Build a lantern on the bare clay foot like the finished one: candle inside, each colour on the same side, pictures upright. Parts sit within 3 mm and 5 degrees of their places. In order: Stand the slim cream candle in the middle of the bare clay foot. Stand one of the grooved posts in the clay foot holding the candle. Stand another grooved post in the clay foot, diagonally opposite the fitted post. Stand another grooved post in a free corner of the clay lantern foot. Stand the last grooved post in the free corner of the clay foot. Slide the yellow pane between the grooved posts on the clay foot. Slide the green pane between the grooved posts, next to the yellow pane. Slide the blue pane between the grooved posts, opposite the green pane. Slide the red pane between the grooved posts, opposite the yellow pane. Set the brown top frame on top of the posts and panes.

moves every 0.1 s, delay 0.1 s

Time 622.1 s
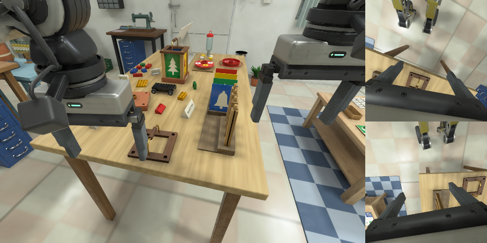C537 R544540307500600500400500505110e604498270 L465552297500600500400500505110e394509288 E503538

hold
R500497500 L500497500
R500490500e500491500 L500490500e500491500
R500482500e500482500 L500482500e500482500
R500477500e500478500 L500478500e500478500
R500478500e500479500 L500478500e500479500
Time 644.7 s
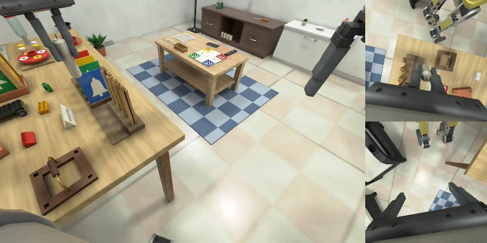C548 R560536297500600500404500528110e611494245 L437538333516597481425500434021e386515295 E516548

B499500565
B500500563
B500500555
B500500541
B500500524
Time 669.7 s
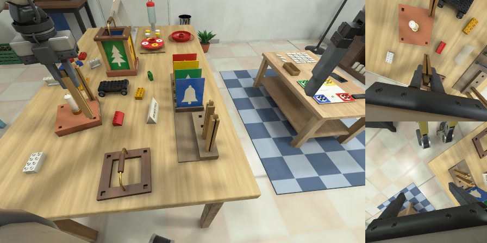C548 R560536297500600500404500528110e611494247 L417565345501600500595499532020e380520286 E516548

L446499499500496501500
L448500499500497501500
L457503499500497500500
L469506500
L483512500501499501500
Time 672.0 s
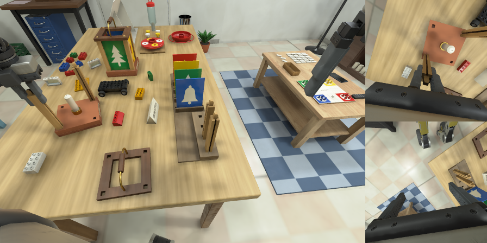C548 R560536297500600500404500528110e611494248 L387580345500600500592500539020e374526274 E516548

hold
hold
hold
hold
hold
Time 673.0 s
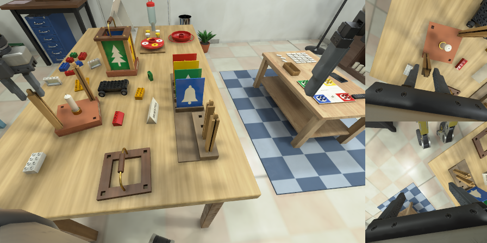C548 R560536297500600500404500528110e611494247 L387573345500600500592500538036e374526274 E516548

L508469499500512500500
L516470497500516500500
L525475496500518500500
L535483494499518500500
L543491493499518500500
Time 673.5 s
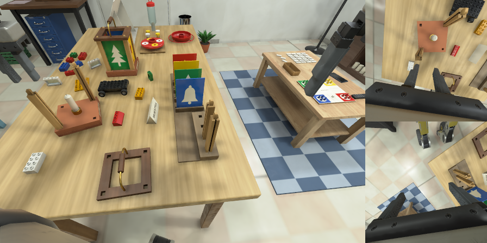C548 R560536297500600500404500528110e611494247 L394559344500600501599500516036e375524277 E516548

L549496492500518500500
L551498491500518500500
L552499491500518500500e509489515
L552499491500518499500e511488518
L552498491500518499500
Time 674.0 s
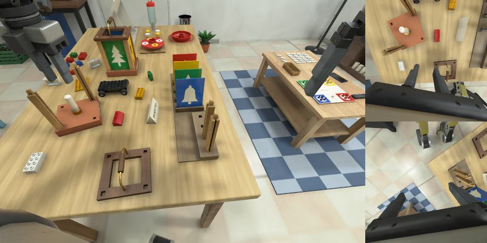C548 R560536297500600500404500528110e611494247 L423556339499600500598501478036e378520284 E516548

L552499491499518499500
L551499491500518500500
L551499491500518500500
L552498491500518499500
L552499491500518499500e530485526
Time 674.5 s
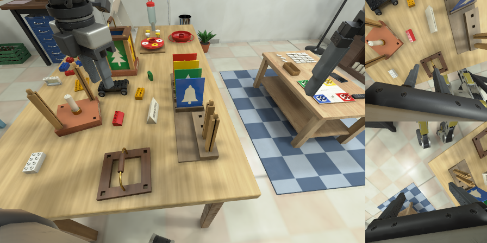C548 R560536297500600500404500528110e611494247 L451555333500600500584500446036e388514297 E516548

L552499491500518500500e533486526
L551498491500518500500e538489526
L551499491500518499500e539491523
L551499492500517499500
L552498491500518500500
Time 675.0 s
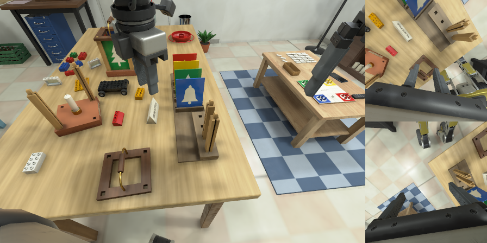C548 R560536297500600500404500528110e611494247 L480554328500600500561500421036e408507311 E516548

L552498491500518500500
L551499491500518499500
L550500492500518499500
L546504492500518500500
L540510493500517500500
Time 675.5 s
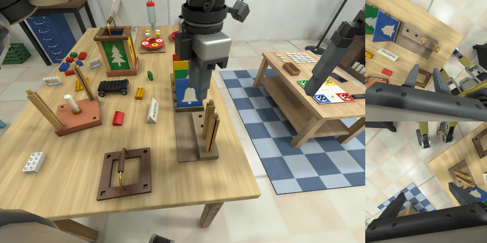C548 R560536297500600500404500528110e611494247 L508554323500600500531500405036e433505319 E516548

L526517496500515499500
L512523498500512499500e510510503
L504521500500507499500e503507502
L501516500
L500509500
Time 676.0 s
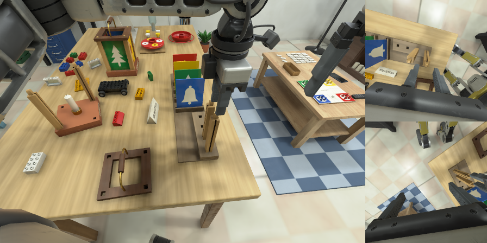C548 R560536297500600500404500528110e611494247 L518564322500600500510500400036e445509321 E516548

L499503500500500500500
hold
hold
hold
L500509500
L500519499
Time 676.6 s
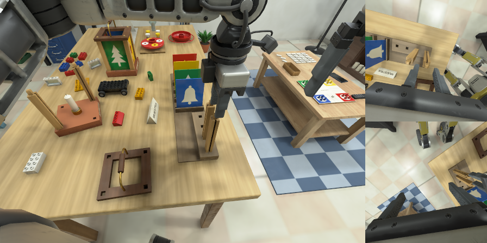C548 R560536297500600500404500528110e611494247 L517565322500600500510500400036e445510321 E516548

L500528499
L500531500
L500526500
L500517500
L500508500
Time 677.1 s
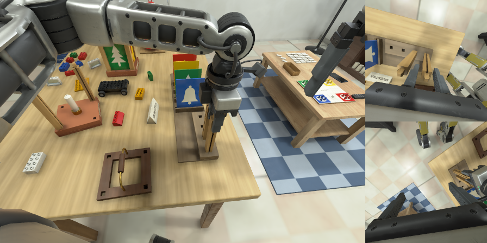C548 R560536297500600500404500528110e611494247 L517579322500600500510500400036e446517322 E516548

hold
L500500500
L500500500500500500476
hold
hold
hold
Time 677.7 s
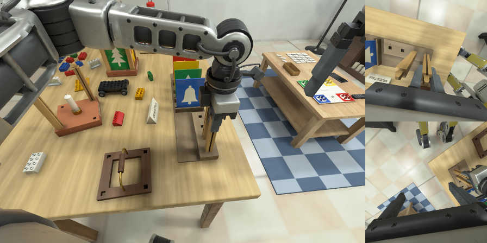C548 R560536297500600500404500528110e611494247 L517581322500600500510500400019e446518323 E516548

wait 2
L500491500
L500481500
L498470501
L494464503
L484461509500499500500
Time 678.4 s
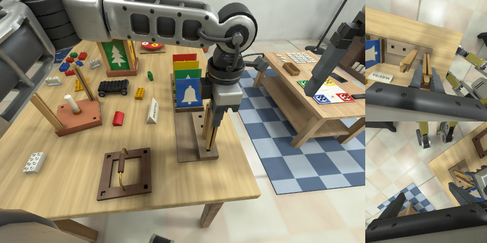C548 R560536297500600500404500528110e611494247 L517573322500600500510500400020e445514322 E516548

L472463515500498500500
L462473520500497500500
L457483524500497501500
L455489525500497501500
L454490525500497500500e464499490
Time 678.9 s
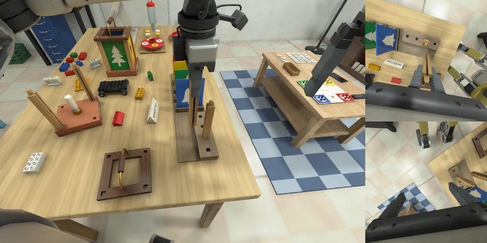C548 R560536297500600500404500528110e611494247 L501557331500600500513500401020e430508320 E516548

L453491525500497500500e464500488
L452492524500497500500e467501487
L452493523500497501500
L452493522500497501500
L452494521500497500500
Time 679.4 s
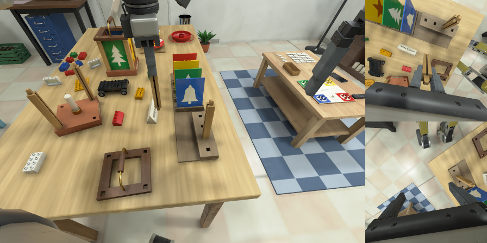C548 R560536297500600500404500528110e611494247 L475552344500600500519500402020e411509313 E516548

L451495520501497500500
L450496519501497500500
L450497519500497500500
L450498518500497501500
L450499516500497501500e485500487
